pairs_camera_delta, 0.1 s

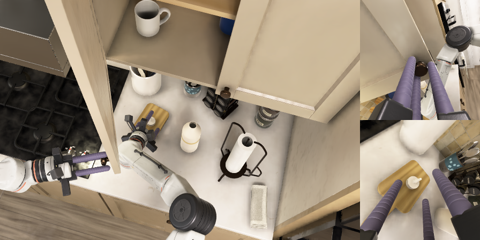R -125 10 1623, 23 -47 85, 22 -83 -52, 77. L -209 110 1101, 98 -16 12, 18 98 -13, 32. Camera 1582, 4 -39 -92

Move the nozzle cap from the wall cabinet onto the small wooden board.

R: position x=+6 y=+17 z=-35 rotation rx=-0.1 ry=+0.1 rz=+0.0 grip=+20 | L: position x=+37 y=-7 z=+3 rotation rx=+0.2 ry=-2.1 rz=-5.1 grip=-32
